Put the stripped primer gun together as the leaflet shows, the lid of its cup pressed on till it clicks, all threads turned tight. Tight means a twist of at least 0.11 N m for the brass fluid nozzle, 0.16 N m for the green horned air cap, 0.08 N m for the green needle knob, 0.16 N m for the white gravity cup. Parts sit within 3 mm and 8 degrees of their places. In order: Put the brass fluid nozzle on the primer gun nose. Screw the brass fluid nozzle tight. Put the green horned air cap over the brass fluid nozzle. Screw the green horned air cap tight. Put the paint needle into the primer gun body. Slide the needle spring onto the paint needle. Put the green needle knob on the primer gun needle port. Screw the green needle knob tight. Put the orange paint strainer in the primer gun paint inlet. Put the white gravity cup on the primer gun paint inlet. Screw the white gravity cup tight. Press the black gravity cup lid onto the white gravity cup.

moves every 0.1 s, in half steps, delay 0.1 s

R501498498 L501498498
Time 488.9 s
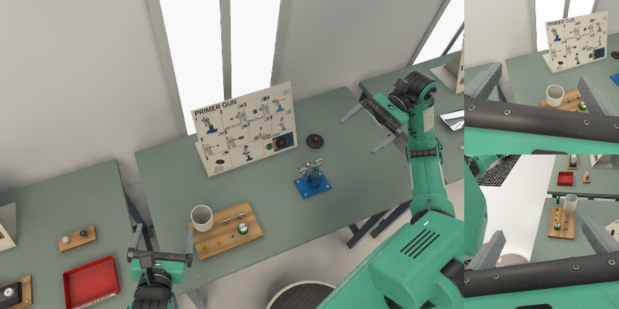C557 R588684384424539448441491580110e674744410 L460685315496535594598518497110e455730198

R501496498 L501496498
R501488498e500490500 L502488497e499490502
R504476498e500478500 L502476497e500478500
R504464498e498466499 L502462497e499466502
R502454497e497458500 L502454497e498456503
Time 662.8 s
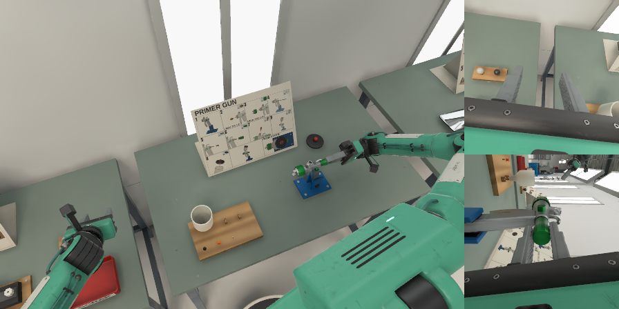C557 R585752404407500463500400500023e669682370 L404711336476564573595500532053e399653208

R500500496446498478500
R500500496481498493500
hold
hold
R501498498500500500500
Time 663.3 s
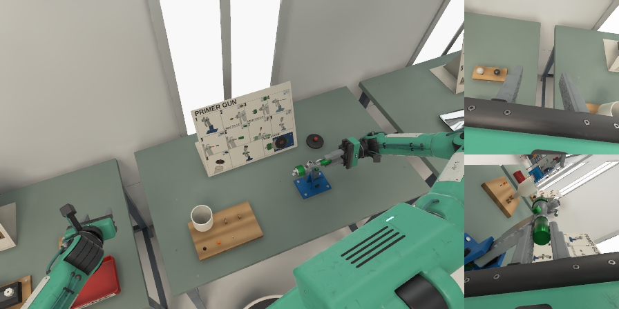C557 R585752404407500462486407534023e669682371 L404711336476564573595500532053e399653208

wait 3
R501498498502500501510
R501498498502500501509
hold
R499498497500500500500
R499498497503500502500
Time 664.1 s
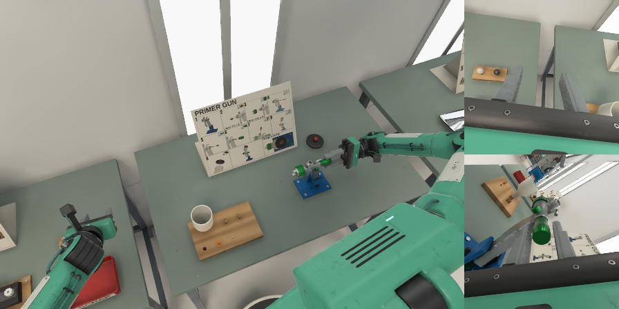C557 R585752404407500462487407533032e669682371 L404711336476564573595500532053e399653208

R500498496538500515500
R500498496575500530500
R501498498595500539500
R501498498599500541500
R499498497597500540500
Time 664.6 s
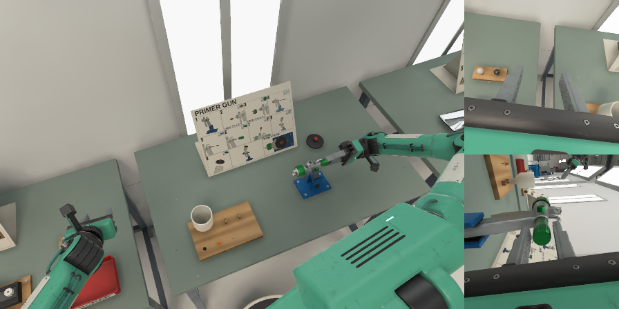C557 R585752404408499462512405472032e669683370 L404711336476564573595500532053e399653208

R499498497599502541500
R501498498600502539500
R501498498598502538500
R501498498599500541500e497504501
R499498497599500541500
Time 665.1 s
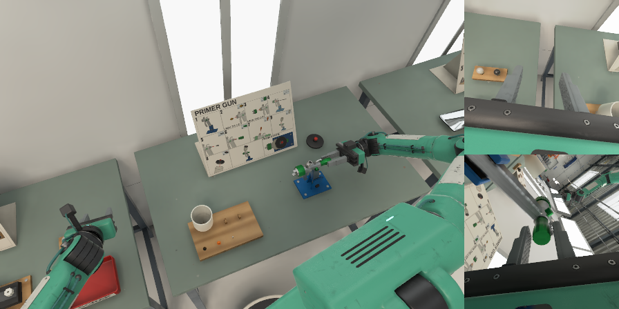C557 R585752404408499462537473411032e670685368 L404711336476564573595500532053e399653208

R499498497597502540500
R501498498598502538500
R501498498598500538500
R501498498597500540500
R499498497599500541500
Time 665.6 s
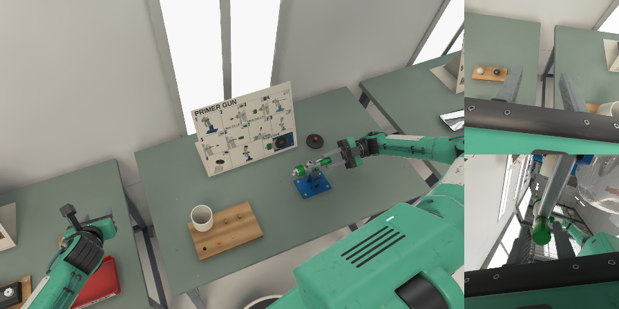C557 R585752404408499462529564429032e671686367 L405711336476564573595500532053e399653208

R499498497599502541500
R499498497597502540500e501500498
R501498498599502541500
R501496498597500540500
R502500497598500538500
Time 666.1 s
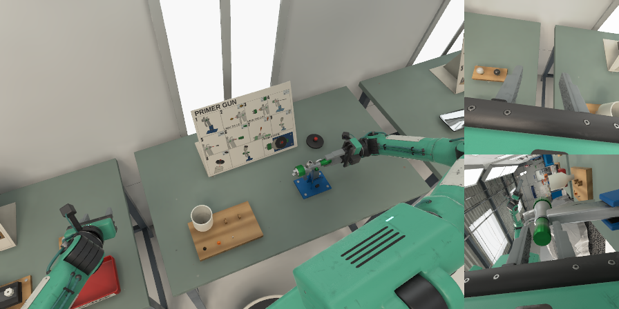C557 R585752404408499462495599509032e671687366 L404711336476564573595500532053e399653208

R501498498599502541500
R499498497599502541500
R499498497599500541500
R499498497598500538500
R501498498597500540500e498504499
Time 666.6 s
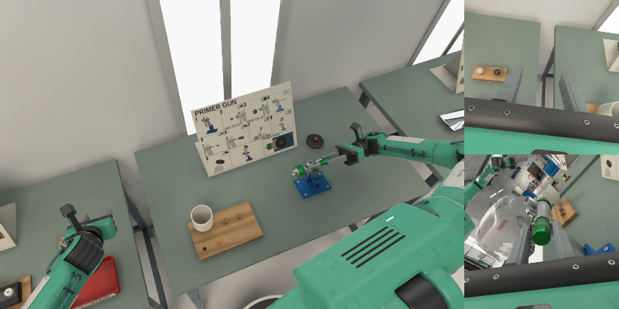C557 R585752404407500462466547582032e672689365 L404711336476564573595500532053e400653208

R501498498594500538500
R499498497561500526500
hold
R501498498503500502500
hold
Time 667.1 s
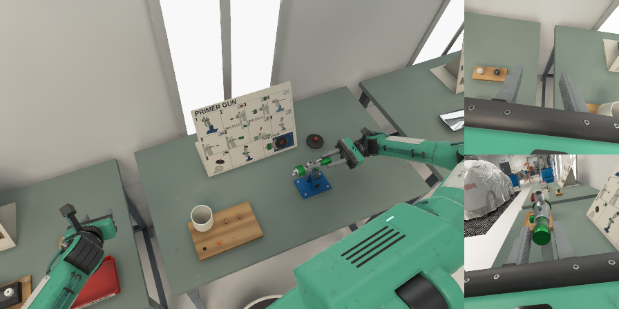C557 R585752404408499462462500592032e672690364 L404711336476564573595500532053e399653208

R499498497500500500468
hold
hold
hold
R501498498482500492500
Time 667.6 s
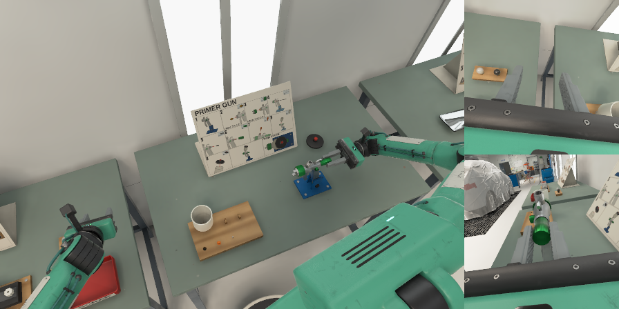C557 R585752403408499462462500592023e672690364 L405711336476564573595500532053e399653208

R501498498444500477500
R501498498416500465500
R501498498405500461500
R499498497403500460500
R499498497401498459500
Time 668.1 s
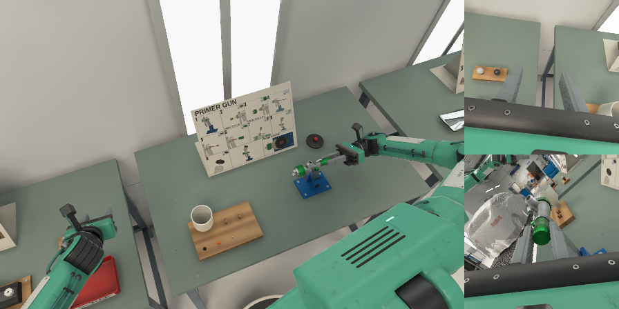C557 R585752403407499462472570566023e672689365 L404711336476564573595500532053e399653208

R499498497401498459500
R501498498403500460500e494492510
R501498498403500460500
R501498498403498460500
R499498497401498459500
